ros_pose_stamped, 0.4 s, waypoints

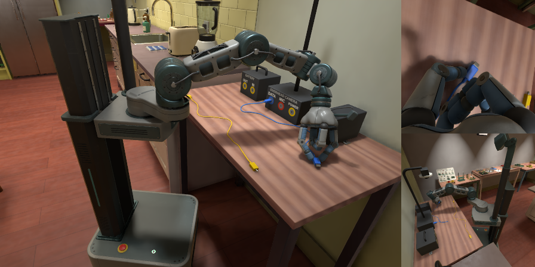R 673 -157 24, -2 -50 -87, -100 4 0, 13, tips 0 -17 158, -23 0 94, 0 15 158, 16 0 122. Base. Camera 360 -829 482, -9 86 -51, 99 11 1
pose: {position: {x: 0.6729, y: -0.1571, z: 0.0243}, orientation: {x: 0.668, y: -0.698, z: 0.178, w: 0.186}}
gripper: {position: 0.0128}
thumb: {thumb_x: 0.0000, thumb_y: -0.0168, thumb_z: 0.1576}
index: {index_x: -0.0228, index_y: 0.0000, index_z: 0.0942}
middle: {middle_x: 0.0000, middle_y: 0.0149, middle_z: 0.1582}
ring: {ring_x: 0.0161, ring_y: 0.0000, ring_z: 0.1218}
base: {forward: 0.0000, left: 0.0000, turn_left: 0.000}

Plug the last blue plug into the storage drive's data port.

pose: {position: {x: 0.6689, y: -0.1434, z: 0.0684}, orientation: {x: 0.778, y: -0.573, z: 0.208, w: 0.153}}
gripper: {position: 0.0005}
thumb: {thumb_x: 0.0000, thumb_y: -0.0093, thumb_z: 0.1544}
index: {index_x: -0.0233, index_y: 0.0000, index_z: 0.0986}
middle: {middle_x: 0.0000, middle_y: 0.0003, middle_z: 0.1508}
ring: {ring_x: 0.0232, ring_y: 0.0000, ring_z: 0.1093}
base: {forward: 0.0009, left: 0.0000, turn_left: 0.000}
